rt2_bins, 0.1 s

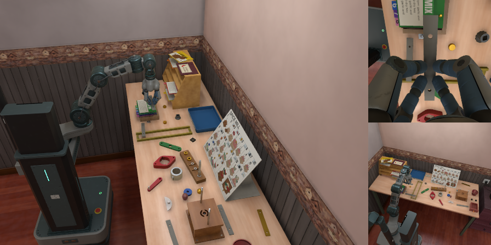R 142 -579 182, 0 0 -100, -61 -79 0, 19, tips 0 -19 158, 20 0 158, 0 20 159, -19 0 159. Base. Camera -1381 -583 1184, 79 -10 -61, -12 -99 1

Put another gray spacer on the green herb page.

0 146 132 128 128 128 128 248 128 128 128 128 128 128 128 128 128 128 128 128 128 128 128
